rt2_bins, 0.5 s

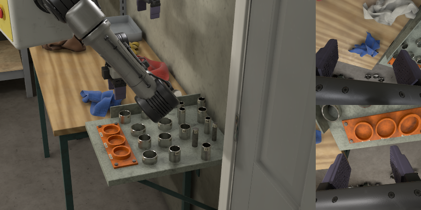R 260 -67 190, 0 0 -100, -19 -98 0, 68. L 562 239 328, 0 0 -100, 0 -100 0, 94. Camera -450 -1513 1057, 45 74 -50, 86 -51 1

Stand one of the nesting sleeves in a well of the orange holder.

0 167 118 72 128 128 126 71 128 128 128 128 128 128 0
